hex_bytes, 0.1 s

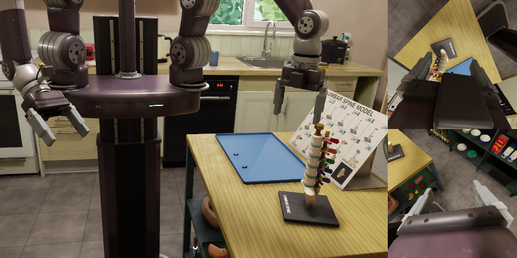R -294 325 755, 65 62 -44, -47 -13 -87, 94. L 279 269 826, 0 100 0, -81 0 59, 94. Base. Camera 627, 2 36 93, 100 -4 0

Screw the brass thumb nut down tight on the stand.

done
